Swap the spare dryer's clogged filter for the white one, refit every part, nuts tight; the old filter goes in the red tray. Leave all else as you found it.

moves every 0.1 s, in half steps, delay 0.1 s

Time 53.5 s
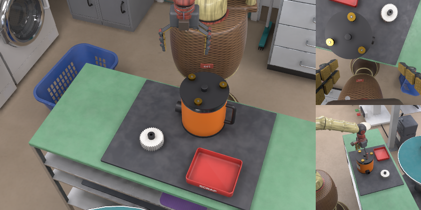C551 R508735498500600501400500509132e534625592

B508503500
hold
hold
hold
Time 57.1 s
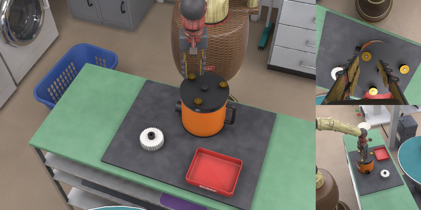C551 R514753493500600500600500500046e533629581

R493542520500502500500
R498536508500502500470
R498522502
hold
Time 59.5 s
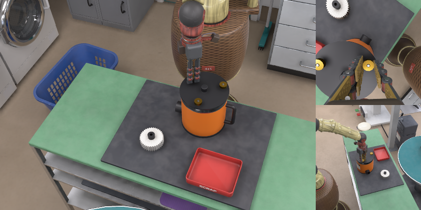C551 R513762496500600500461500592025e532630579

R496496502500386500500
R496496502500386500500
R496496502500388500500
R496496502500388500500
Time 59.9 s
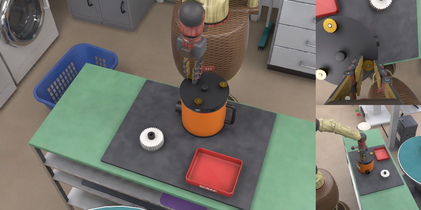C551 R513762496500600500403500524025e532631579

R496496502500386500500
R496496502500386500500
R496496502500388500500
R496496502498388500500
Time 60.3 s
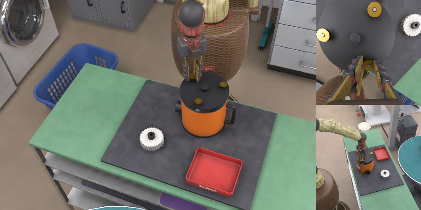C551 R513762496500600500417500445025e532631579

R496496502498386500500
R498496502500386500500
R498496500500388500500
R498496502500388500500
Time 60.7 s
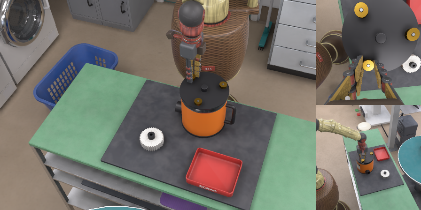C551 R513762496500600500474500403025e532631579

R498496502498386500500
R498496502498386500500
R498496502498388500500
R498496502498388500500
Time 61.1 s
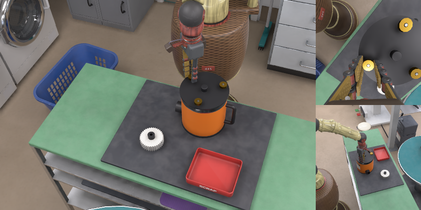C551 R513762496500600500554500416025e532631579

R498496502498394500510
R498496502498424500500
R498496502498460500500
R498496502498486500500
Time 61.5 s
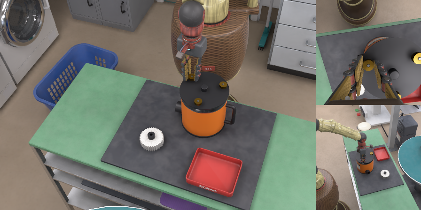C551 R513761496500600500591500458027e533631579

hold
R500498504500500500500
hold
hold
hold
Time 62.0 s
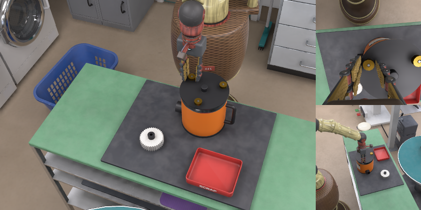C551 R513761496500600500591500459035e533631579

R500498502500546500500
R498498502500594500500
R498498502500612500500
R500496502500614500500
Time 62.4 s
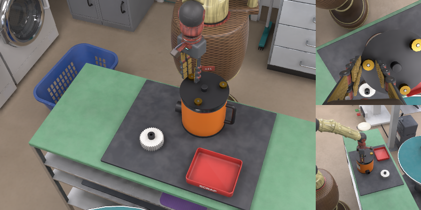C551 R513762496500600500558500418035e533631579

R500496502500614500500
R498496502500614500500
R498498502500614500500
R498498502500614500500
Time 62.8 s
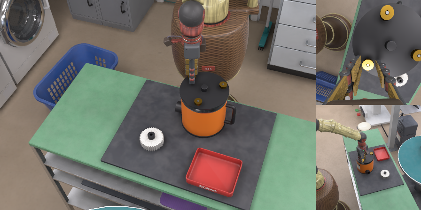C551 R513762496500600500468500405035e533631579

R500498502500614500500
R500496504500614500500
R498496504500614500500
R498496504500612500500
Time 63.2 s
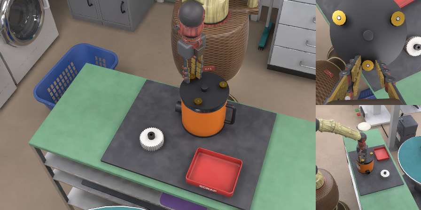C551 R513761496500600500408500461035e533631579

R498498502500612500500
R500498502500614500500
R500498502500614500500
R500496504498614500500
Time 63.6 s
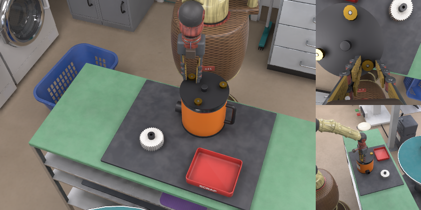C551 R513762496500600500405500532035e533631579

R498496504498614500500
R500498504500614500500
R500498502500614498500
R500498502500614498500
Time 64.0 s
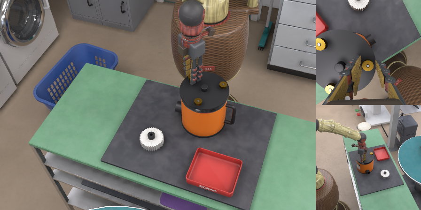C551 R513762496500600500460500592035e533631579

R498496502500614500500
R500498504500614500500
R500498504500612500500
R500498502500612500500
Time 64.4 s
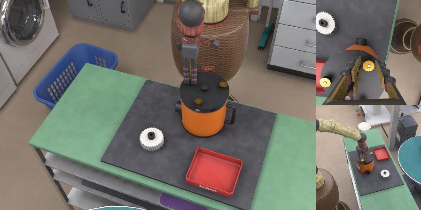C551 R513762496500600500550500587035e533631579

R500496502500614500500
R500496502500614500481
R500496502500614500500
R500498502500606500500
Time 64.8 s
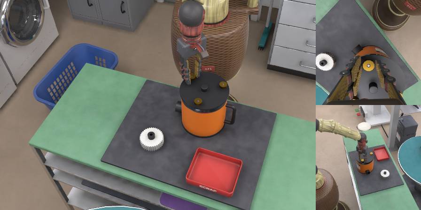C551 R513761496500600500595500531035e533631579

R500498502500568500500
hold
hold
hold
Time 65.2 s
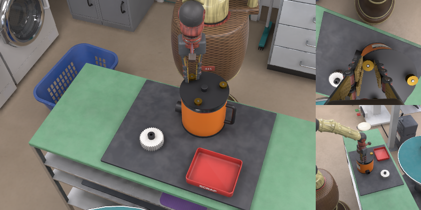C551 R513762496500600501600500501026e533631579

R496496502498500500500
hold
hold
R496496502500450500500
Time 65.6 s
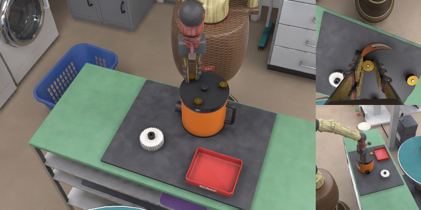C551 R513762496500600500600500501025e533631579

R496496502500400500500
R496496502498378500500
R496496502498378500500
R496496502498378500500
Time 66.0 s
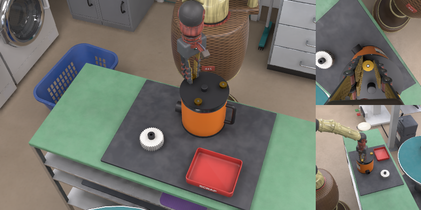C551 R513761496500600500562500578025e533631579

R498496500500376502500
R498496500500376502500
R498496500498378500500
R498496502498378498500
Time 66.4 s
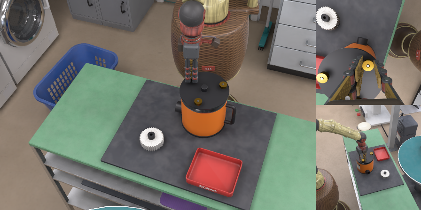C551 R513761496500600500478500597025e533631579

R498496502500378500500
R498496502500378500500
R498496502498378500500
R498496502500378500500
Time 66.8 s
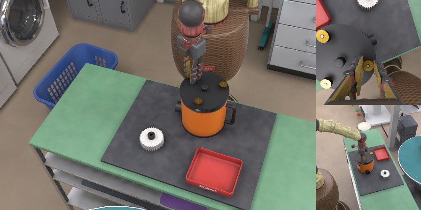C551 R513761496500600500415500553025e533631579

R498496502500380500500
R498496502500380500500
R498496502500378500500
R498496502500378500500
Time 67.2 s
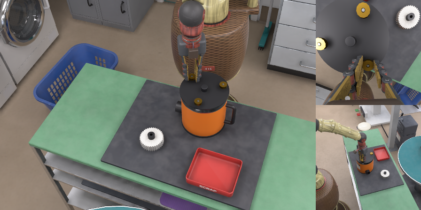C551 R513761496500600500405500468025e533631579

R498496502500378500500
R498496502500378500500
R498496502500378500500
R498496502500380500500
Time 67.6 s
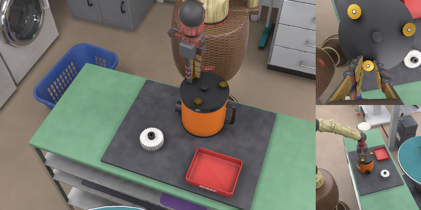C551 R513761496500600500466500406025e533631579

R498496502500380500500
R498496502500378500500
R496496502500378500500e498496490
R496496502500378500500
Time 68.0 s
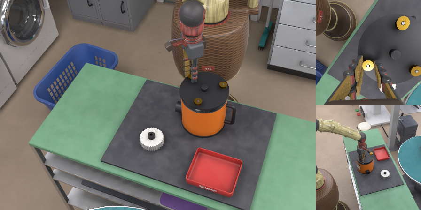C551 R513761496500600500551500414025e533631579

R496496502500386500510
R496496502498420500500
R496496502498460500500
R496496502500486500500
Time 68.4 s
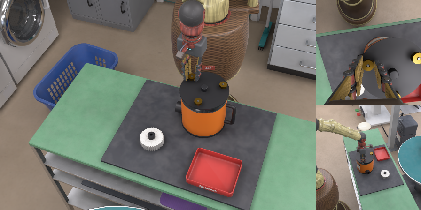C551 R513761496500600500591500458027e533630579

R496496502500496500500
hold
hold
hold
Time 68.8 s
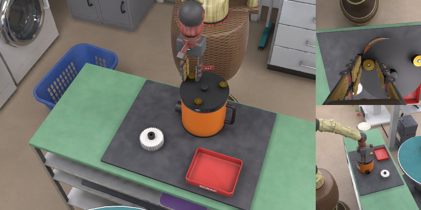C551 R513761496500600500591500459035e532630579

hold
R500498502
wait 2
R500496502500546500500
R500496502500592500500
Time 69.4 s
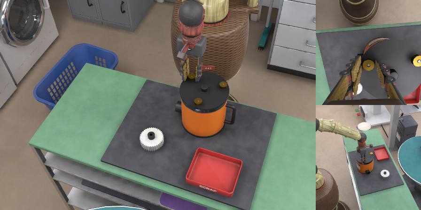C551 R513761496500600500590500456035e533630579

R498498502500612500500
R498498502500614500500
R498498502500614500500
R500496502500614500500
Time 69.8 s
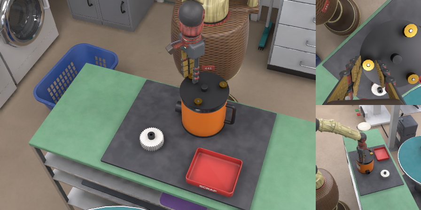C551 R513761496500600500530500404035e532630579

R500496502500614500500
R498496502500614500500
R498498502500614500500
R498498504500614500500
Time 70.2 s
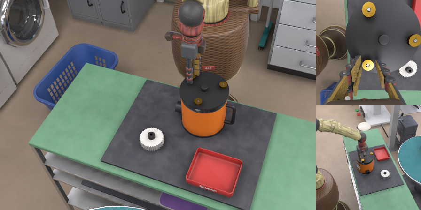C551 R513761496500600500449500414035e532630579

R500498504500614500500
R500496502500614500500
R500496502500614500500
R498496502500614500500
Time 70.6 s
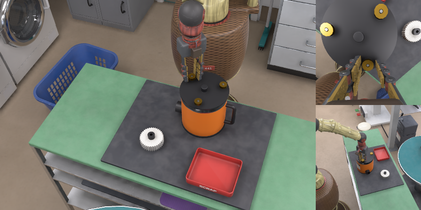C551 R513761496500600500402500480035e533630579

R498498504500612500500
R498498504500612500500
R500498504500614500500
R500496502498614500500
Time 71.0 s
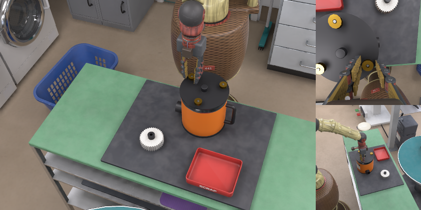C551 R513761496500600500419499559035e533630579

R500496502498614500500
R500496504500614498500
R500498504500614498500
R500498502500614500500
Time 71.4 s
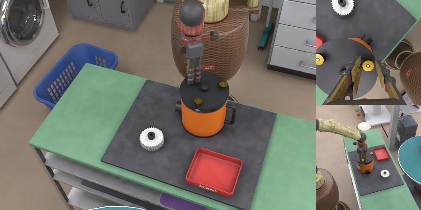C551 R513761496500600500490500600035e532630579

R500498502500614500500
R500496502500614500500
R500496502500614500500
R500496502500612500481
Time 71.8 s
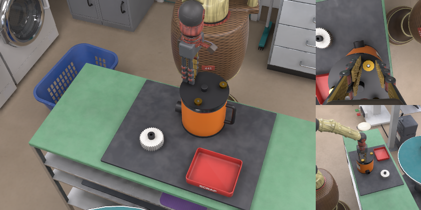C551 R513761496500600500567500574035e533630579

R500498502500612500500
R500498502500606500500
R498498502500568500500
R498496502500526500500
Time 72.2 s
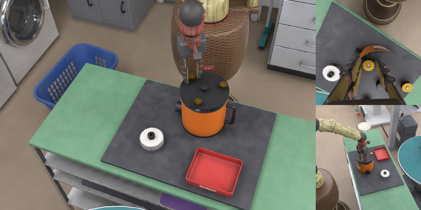C551 R513761496500600500600500506035e532630579

hold
hold
hold
hold
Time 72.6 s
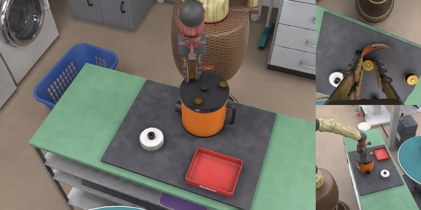C551 R513761496500600501600500501026e533630579

R498496502498450500500
R498496502498400500500
R498496502498380500500
R496496502500380500500
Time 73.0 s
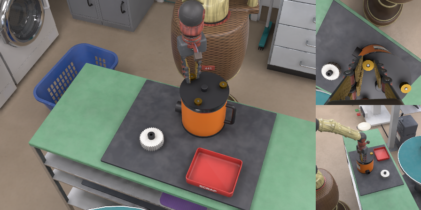C551 R513761496500600500589500545025e533630579

R496496502500380500500
R496496502498378502500
R496496502498378500500
R496496502500378500500
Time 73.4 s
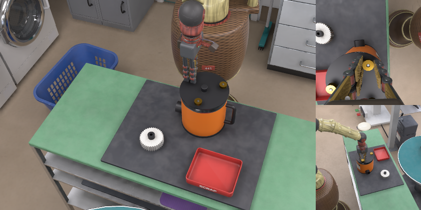C551 R513761496500600500521500598025e533630579

R496496502500380500500
R496496502498380500500
R496496502498378500500
R496496502500378500500
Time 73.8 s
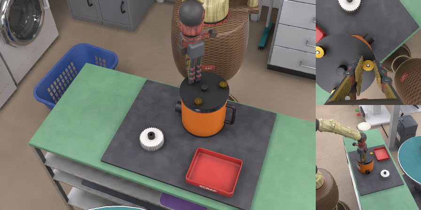C551 R513761496500600500438500578025e532630579

R496496502500378500500
R498496500498380500500
R498496500498380500500
R498496500498378500500
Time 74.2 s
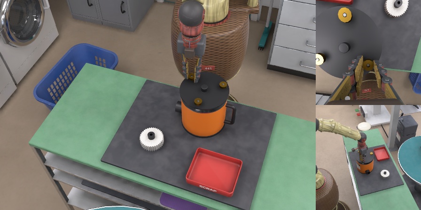C551 R513761496500600500400500501025e533630579

R498496500500378500500
R498496502500378500500
R498496502498378500500
R498496502498380500500
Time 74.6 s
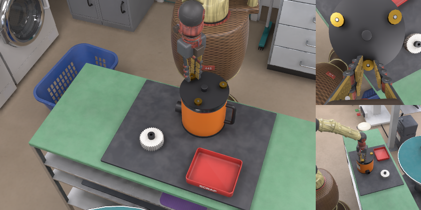C551 R513761496500600500446500416025e532630579

R498496502500380500500
R498496502500378502500
R498496502498378502500
R498496502498378500500
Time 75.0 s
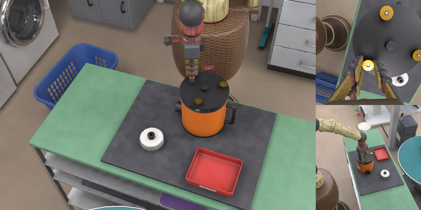C551 R513761496500600500531500405025e533630579

R498496502500378500500
R498496502500386500510
R498496504498422500500
R498496504498460500500
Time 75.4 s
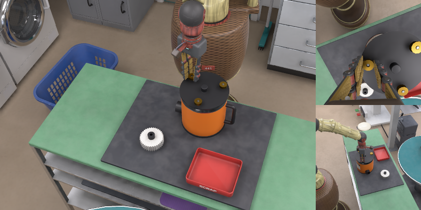C551 R513761496500600501586500449025e533630579

R498496504500484500500
hold
hold
hold
